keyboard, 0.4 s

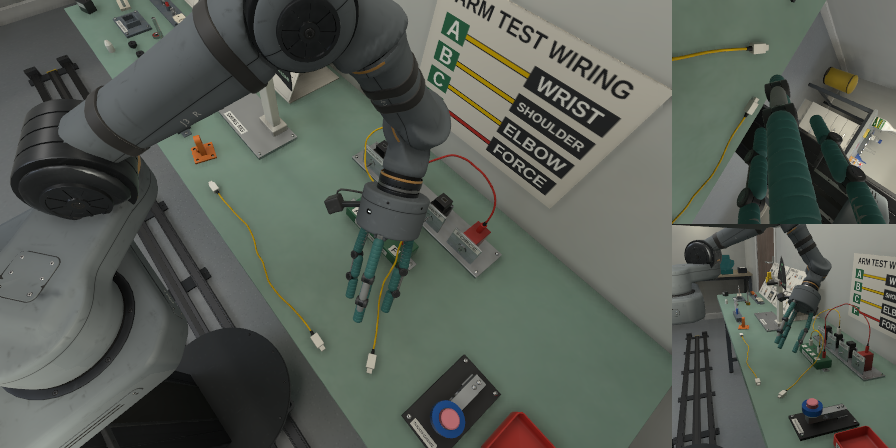R 58 562 162, -20 75 -63, 61 -41 -68, 60. Base. Camera 706, 1 87 49, 100 -1 0

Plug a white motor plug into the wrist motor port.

> d4 f61 s42 k15 q6 j10
